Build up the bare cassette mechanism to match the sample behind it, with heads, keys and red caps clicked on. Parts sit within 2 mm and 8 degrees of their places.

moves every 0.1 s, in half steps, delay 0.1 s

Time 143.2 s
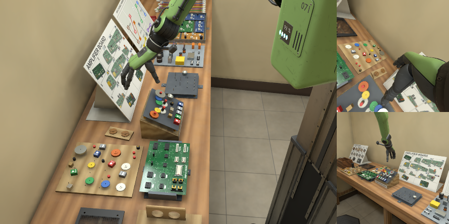C539 R470666496500600500403500475096t515488623i521606624m504606625r487607622e535561518

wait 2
R499500499501502501500
R499500496501506504500
R498500491502510509500
R496500490505514512500
R495498486507518513500
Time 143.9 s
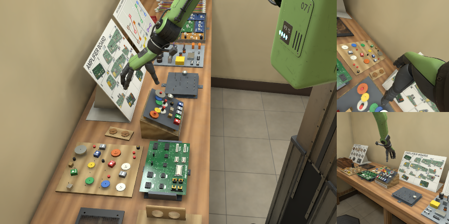C539 R469666494495600502402495481096t515488623i521606624m504606625r487607622e540565519

R495498480507522513500
R496496471505524514500
R496494466504526513500
R498490459504528510500
R501486450504530507500
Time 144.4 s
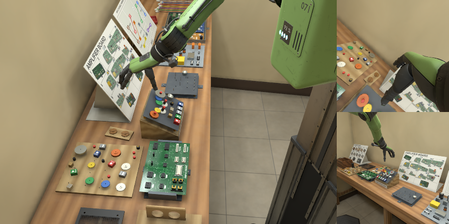C539 R467665489486599508401486500096t515488623i521606624m504606625r487607622e549577518

R503482441501530504500
R506478435499530501500
R509474432496528498500
R512470430495524494500
R514470430493520493500
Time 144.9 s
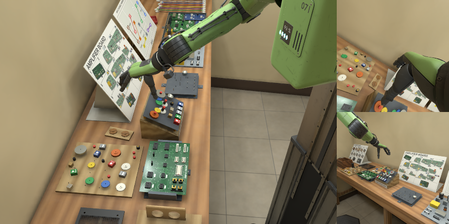C539 R469659471488599511405485527096t515488623i521606624m504606625r487607622e559605503

R517468430492518491500
R519468431491514490500
R520470436491510490500
R519472444491508490500
R516476455492506491500
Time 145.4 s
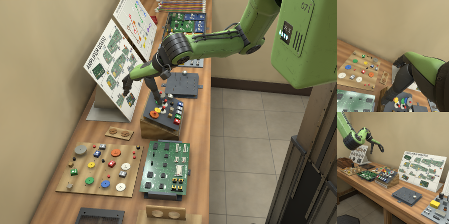C539 R474651454497600504408496539096t515488623i521606624m504606625r487607622e557621485

R513482467493504495500
R509488478494502497500
R505494487
hold
hold
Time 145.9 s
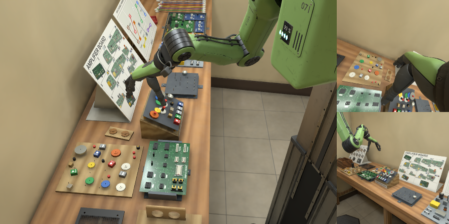C539 R476648449500600500409500541096t515488623i521606624m504606625r487607622e556625480

R500500500
hold
B498500502
B493500511
B484500525
R501498499 B474499540
B465498552
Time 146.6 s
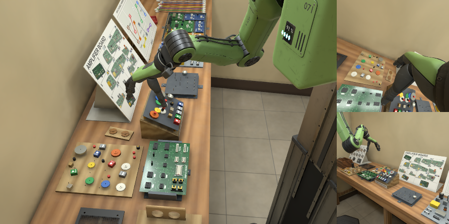C539 R477648447500600500408500538096t515488623i521606624m504606625r487607622e557625480

B458498562
R504498499500498500500 B453497569
B449497575
R500500500 B447496579
B446496579
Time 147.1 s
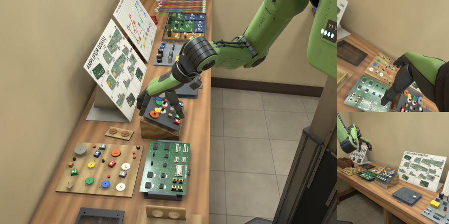C539 R490648429500600500401500516096t515488623i521606624m504606625r487607622e560625478

B448496578
B451497571
B456497564
B462498555
B471498544
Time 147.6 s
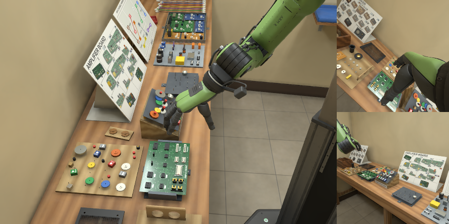C539 R510647413500600500401500489096t515488623i521606624m504606625r487607622e564625479

R498502498 B479499530
R498502498 B489499516
R498502500500502500500 B494499503
B491499496
B480500490
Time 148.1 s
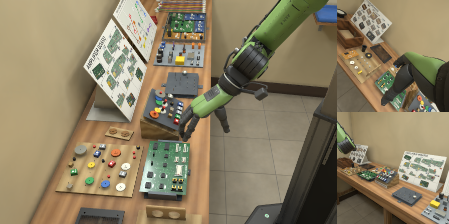C539 R518648409500600500402500481096t515488623i521606624m504606625r487607622e566625481

B468500483
B458500477
B450501473
R503498504 B442501469
B436502466
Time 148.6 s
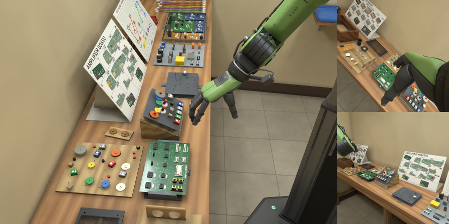C539 R530648432500600500401500487096t515488623i521606624m504606625r487607622e585625502

B431502465
B429503463
B428503464
B430503464
B433502467
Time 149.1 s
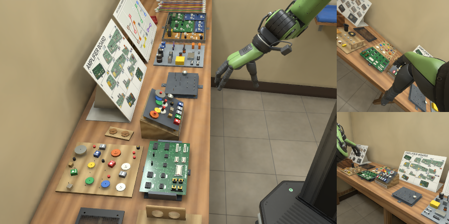C539 R555648471500600500400500499096t515488623i521606624m504606625r487607622e619625535

B437502469
B443502472
B451502476
B460501482
B471501487
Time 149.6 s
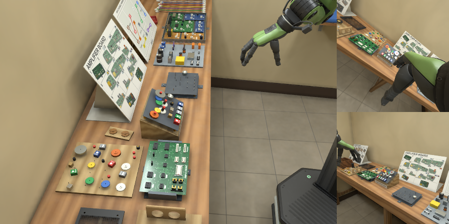C539 R580647501499600499400500510096t515488623i521606624m504606625r487607622e647625556

B481501492
hold
R496502495
hold
hold
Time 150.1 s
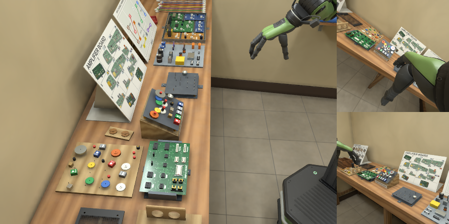C539 R585648506500600500401500512096t515488623i521606624m504606625r487607622e652625559

hold
hold
hold
hold
hold
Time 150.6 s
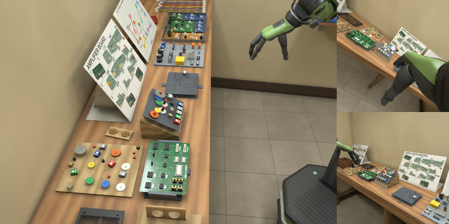C539 R585648506500600500401500512096t515488623i521606624m504606625r487607622e652625559

R500502500
R500508500e500510500
R500520500e500522500
R500532500e499534498
R500540500e500540500
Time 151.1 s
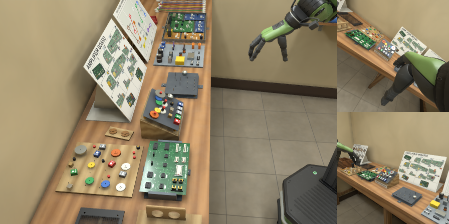C539 R585650506500600500401500512096t515488623i521606624m504606625r487607622e652627559

R502550499e503544501
R501558497e506548499
R501556497e504548500
R502552499e502548499
R502546499e500546500
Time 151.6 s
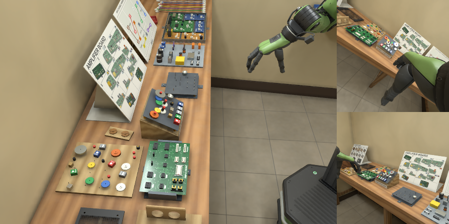C539 R585664506500600499401500511096t515488623i521606624m504606625r487607622e653641559

R500548500e500546500
R499548498e500546500
R499548498e502548499
R501546497e499548498
R502546499e500548500
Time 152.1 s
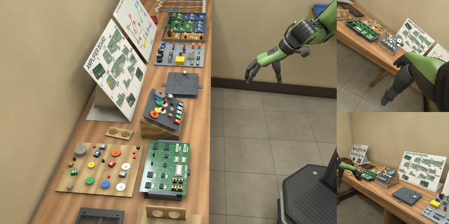C539 R585675506500600499401500511096t515488623i521606624m504606625r487607622e653651560

R502548499e502546499
R502550499e502546499
R500550500e502548499
R499548498e500548500
R499546498e500546500
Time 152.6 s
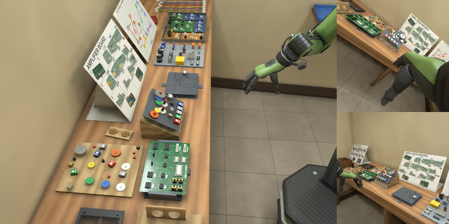C539 R585688506500600499401500511096t515488623i521606624m504606625r487607622e653664560

R501546497e500546500
R502546499e500546500
R502540499e497546499
R500530500e495542498
R499520498e496526497
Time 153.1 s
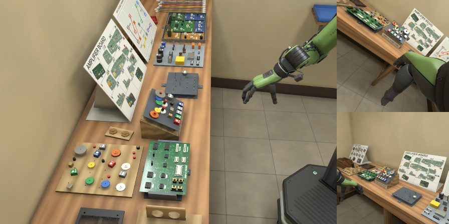C539 R585699506500600499401500511096t515488623i521606624m504606625r487607622e653676559

hold
hold
hold
hold
hold
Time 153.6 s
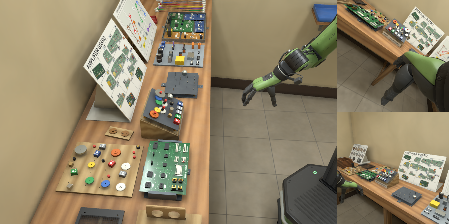C539 R585702506500600500401500512096t515488623i521606624m504606625r487607622e652679559

Ri499500500m500493500r500499500
Ri497500500m500467494r500480501
Ri495500500m501444473r501448487
Ri495500500m502448457r502437457
Rm501471460r502457447
Rr502485460
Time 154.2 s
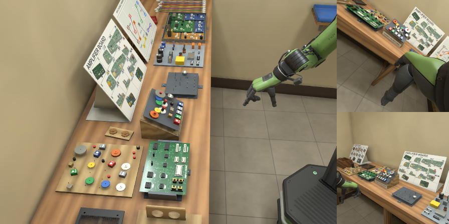C539 R585702506500600500401500512073t515488623i516605624m505547592r489545595e652679559

Rm501497491r501498486
Rm501500494r500500494
Rr500500497
hold
hold
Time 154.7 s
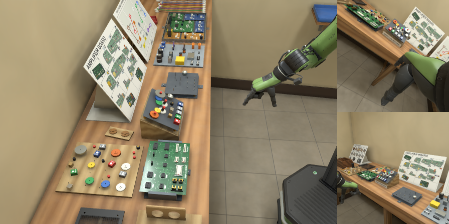C539 R585702506500600500401500512072t515488623i515605624m507544574r490540566e652679559

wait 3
R486498504500508500500t500505502i500489502
R474498510500516500500t500512502i500483502
R459496517500522500500t500511501i500484501
R451498523500528500500t500512500i500489500
R447496529500534500500t500509500i500489500
